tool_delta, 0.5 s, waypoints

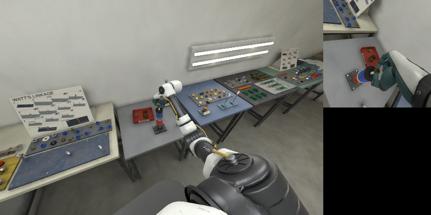R -22 534 578, 0 100 0, -82 0 57, 7, tips 17 28 106, 19 56 108, 7 45 62, -10 43 56, -22 42 51. Base. Head -32 43. Camera 806, 0 68 73, 100 0 0

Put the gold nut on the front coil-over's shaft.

R501500513500500500493t500503498i501492496m500500500r500500500l501499500 B500500500 E501500
